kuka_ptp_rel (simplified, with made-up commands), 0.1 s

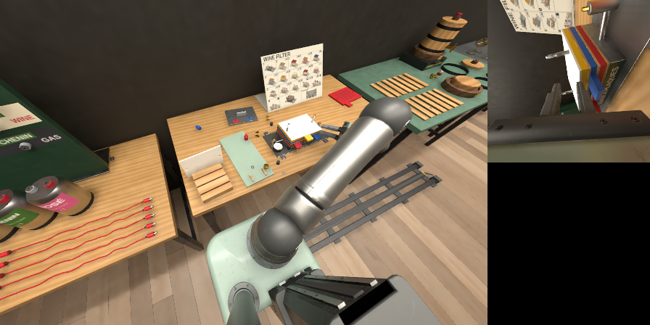R joints 71 57 -9 84 -105 -98 -48, 362 -469 108, 85 50 -18, -21 1 -98, 24. Torso joints 497. Base. Camera -3 121 676, 51 -23 -83, -41 -91 0

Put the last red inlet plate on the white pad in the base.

PTP_REL {A1 -0.03, A2 -1.27, A3 -0.09, A4 0.46, A5 -0.05, A6 -0.29, A7 0.73}
